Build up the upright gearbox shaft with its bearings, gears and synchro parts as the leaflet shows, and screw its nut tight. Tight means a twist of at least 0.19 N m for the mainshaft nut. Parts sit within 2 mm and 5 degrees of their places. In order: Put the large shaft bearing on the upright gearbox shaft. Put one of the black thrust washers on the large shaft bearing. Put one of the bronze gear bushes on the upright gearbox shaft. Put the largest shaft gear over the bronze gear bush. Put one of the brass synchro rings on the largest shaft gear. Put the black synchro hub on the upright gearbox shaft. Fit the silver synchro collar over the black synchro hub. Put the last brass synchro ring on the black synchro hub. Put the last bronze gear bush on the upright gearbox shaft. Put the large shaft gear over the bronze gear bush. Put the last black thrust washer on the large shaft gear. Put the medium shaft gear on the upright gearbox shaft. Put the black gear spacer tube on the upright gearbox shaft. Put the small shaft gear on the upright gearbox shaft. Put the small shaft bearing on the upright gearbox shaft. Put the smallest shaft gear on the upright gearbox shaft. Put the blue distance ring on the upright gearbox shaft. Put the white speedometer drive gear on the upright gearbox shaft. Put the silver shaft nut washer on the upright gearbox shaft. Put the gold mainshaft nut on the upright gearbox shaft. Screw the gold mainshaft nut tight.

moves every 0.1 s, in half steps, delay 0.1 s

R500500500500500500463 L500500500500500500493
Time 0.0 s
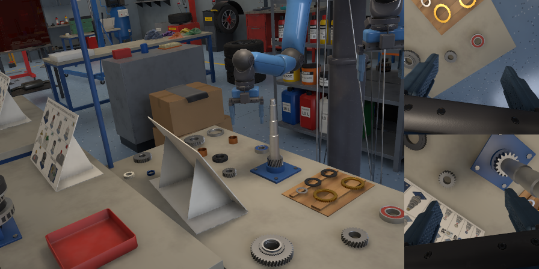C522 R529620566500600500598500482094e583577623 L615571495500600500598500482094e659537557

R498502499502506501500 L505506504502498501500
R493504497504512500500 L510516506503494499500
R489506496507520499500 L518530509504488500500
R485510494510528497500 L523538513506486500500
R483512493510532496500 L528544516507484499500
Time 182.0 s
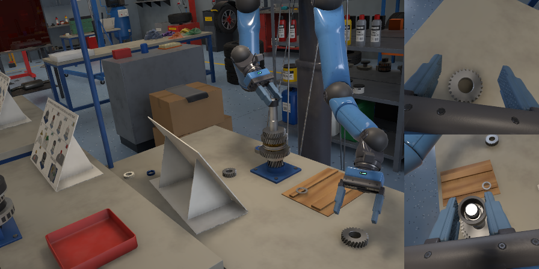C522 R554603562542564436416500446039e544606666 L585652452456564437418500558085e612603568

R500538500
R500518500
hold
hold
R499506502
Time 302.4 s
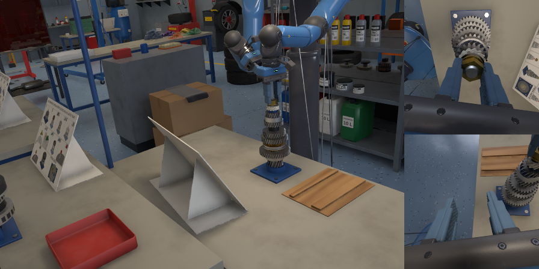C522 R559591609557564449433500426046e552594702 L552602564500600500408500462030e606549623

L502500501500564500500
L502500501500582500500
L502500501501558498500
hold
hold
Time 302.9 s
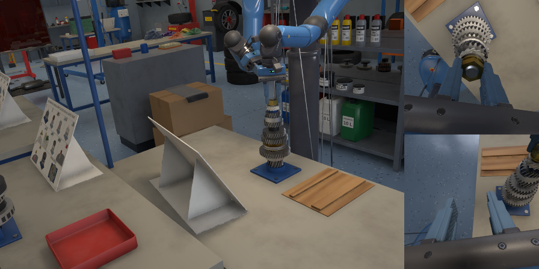C522 R559591609557564449433500426046e552594702 L552602564500600500401500513030e606548623

hold
L502500501500500500513
hold
hold
hold
hold
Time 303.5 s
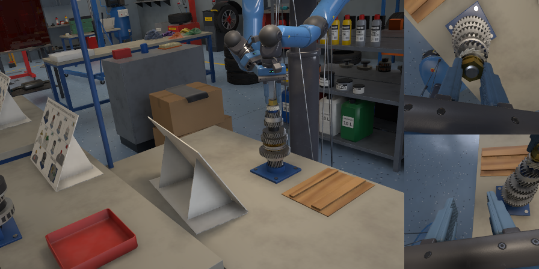C522 R559591609557564449433500426046e552594702 L552602564500600500401500513030e606549623

L500498500
L498498499500476500500
L498498499500434500500
L499498502500406500500
L501500503500396500500
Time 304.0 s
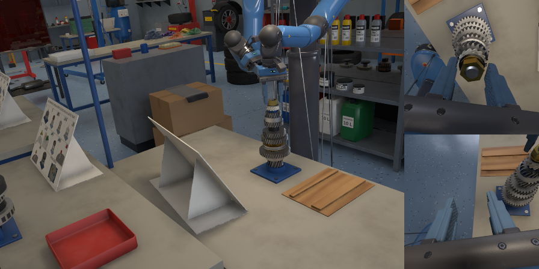C522 R559591609557564449433500426046e552594702 L552602564500600500401500489043e606548623

L500500500500396500500
L500498500500396500500
L500498500500396500500
L500500500500394500500
L500500500500396500500
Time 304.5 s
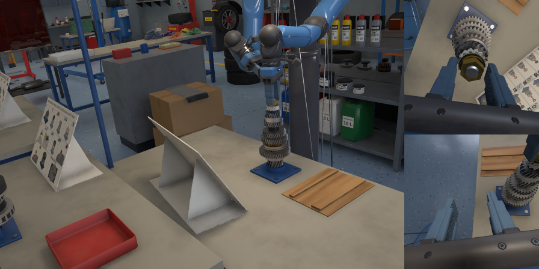C522 R559591609557564449433500426046e552594702 L552602564500600500455500410043e606548623

L502500501500396500500
L502500501500396500500
L500498500500396500500
L499498502500394500500
L499500502500394500500
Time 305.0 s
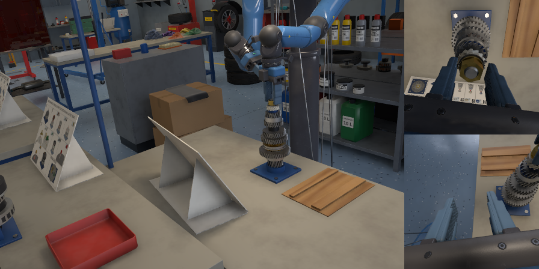C522 R559591609557564449433500426046e552594702 L552602564500600500552500414043e606549623

L500500500500396500500
L500498500500396500500
L500500500500396500500
L500500500500396500500
L502498501500396500500
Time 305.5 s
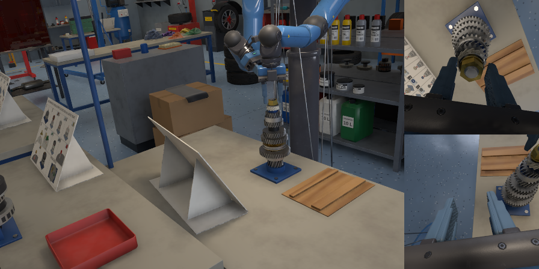C522 R559591609557564449433500426046e552594702 L552602564500600500600500498043e606548623

L502498501500396500500
L500500500500396500500
L500500500500396500500
L500500500500396500500
L500500500498394499500
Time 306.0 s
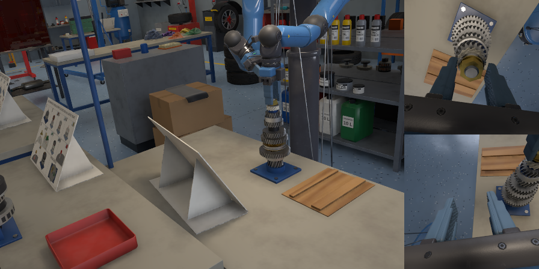C522 R559591609557564449433500426046e552594702 L552602564500600500555499583043e606548623

L499498502498394499500
L499498502499396502500
L500500500499420502500
L502500501500462500500
hold
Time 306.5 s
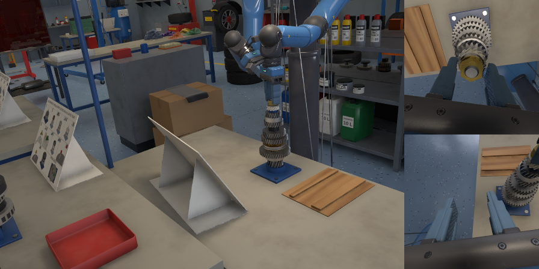C522 R559591609557564449433500426046e552594702 L552602564500600500465500594043e606548623

hold
hold
hold
L500500500500500500478
hold
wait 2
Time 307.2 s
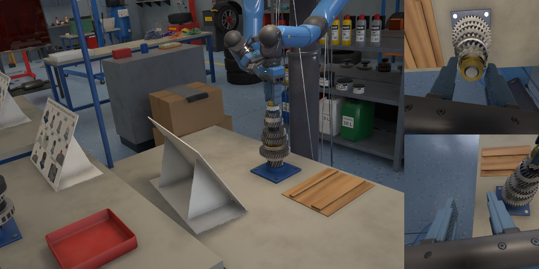C522 R559591609557564449433500426046e552594702 L552602564500600500461500592036e606548623

hold
hold
L500498500500524500500
L500500500500566500500
L500500500500592500500
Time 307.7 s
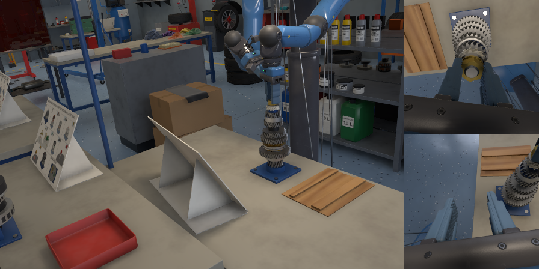C522 R559591609557564449433500426046e552594702 L552602564500600500475500597030e606548623

L500500500500600500500
L500500500500602500500
L500500500500602500500
L500500500500602500500
L499500502500600500500
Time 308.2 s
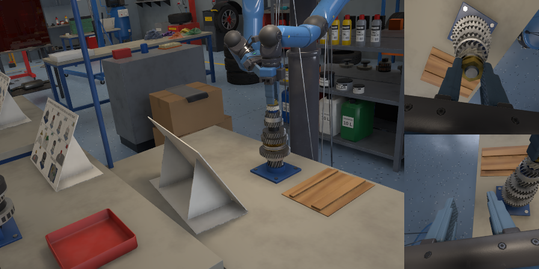C522 R559591609557564449433500426046e552594702 L552602564500600500566500575030e606548623

L499500502500600500500
L501500503500602500500
L501500503500602500500
L501500503500602500500
L501500503500602500500
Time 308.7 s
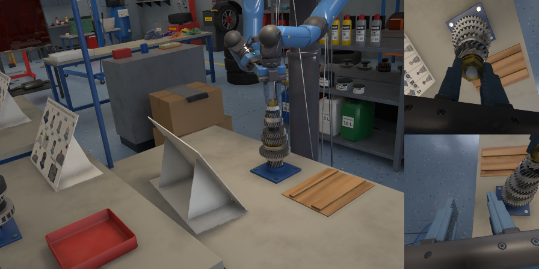C522 R559591609557564449433500426046e552594702 L552602564500600500599500488030e606549623

L502500501501602498500
L502500501501600498500
L502500501500600500500
L502500501500602500500
L502500501501602498500
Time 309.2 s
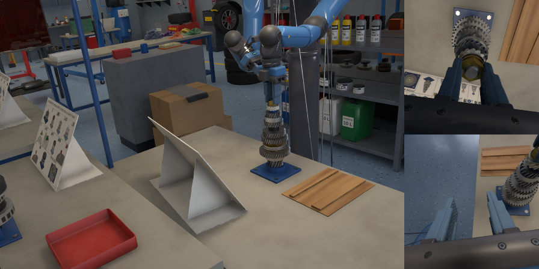C522 R559591609557564449433500426046e552594702 L552602564500600500546500411030e606548623

L502500501500602500500
L502500501500602500500
L502500501500600500500
L502500501500600500500
L502500501501602498500
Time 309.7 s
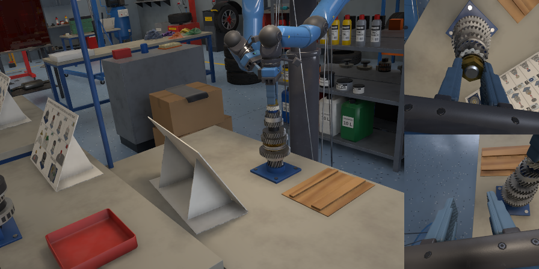C522 R559591609557564449433500426046e552594702 L552602564500600500452500412030e606549623

L502500501500602500500
L502500501500602500500
L502500501500602500500
L502500501500586500500
L502498501500558500500
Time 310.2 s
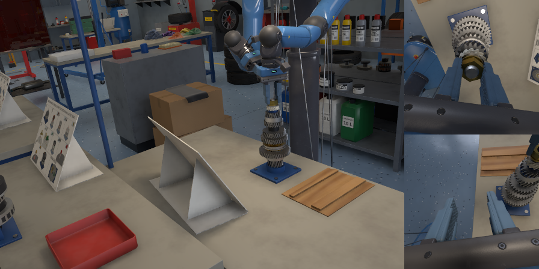C522 R559591609557564449433500426046e552594702 L552602564500600500401500489030e606549623

L500498500500540500500
L500498500500536500500
L500500500500536500500
L500498500500534500500
L502498501500528500500
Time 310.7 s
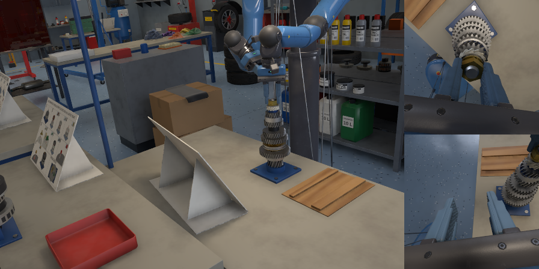C522 R559591609557564449433500426046e552594702 L552602564500600500403500526030e606548623

hold
hold
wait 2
L500500500500504500515
hold
hold
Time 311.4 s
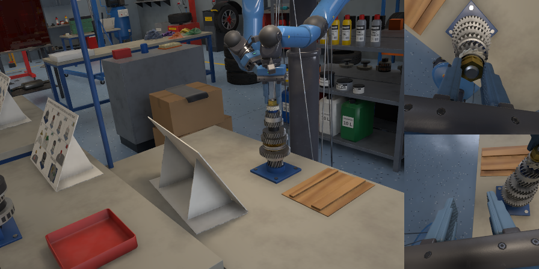C522 R559591609557564449433500426046e552594702 L552602564500600500406500534031e606548623

hold
hold
hold
L501496503
L506482502498500499500
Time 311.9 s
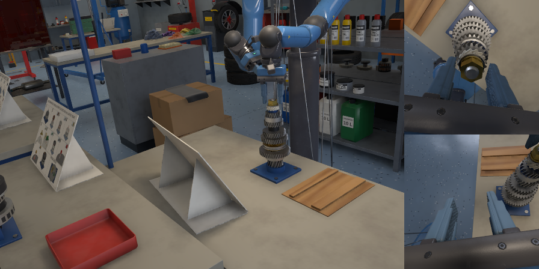C522 R559591609557564449433500426046e552594702 L552602564500600500406500535046e606548623

L509468504496500500500
L521464506490500503500
L538470508485500505500
L555480513480500507500
L566490518475500509500
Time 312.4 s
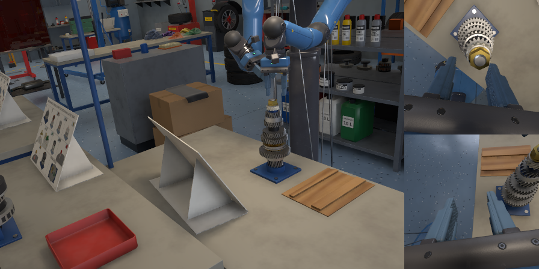C522 R559591609557564449433500426046e552594702 L557595565498600493407500536046e610557627

L574496521472500510500
L577498522470500510500
L577502522470498510500
L572502518472500510500
L559502515478500506500
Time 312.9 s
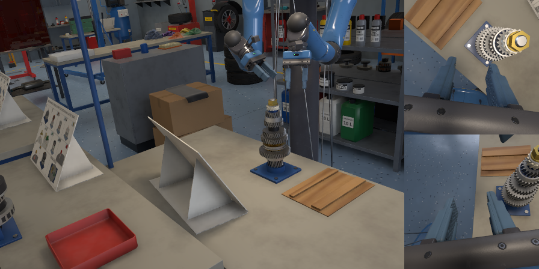C522 R559591609557564449433500426046e552594702 L577594571487593467406500535046e628580643

L541500512485500505500
L521500506490500503500
L506500500
hold
L500500500
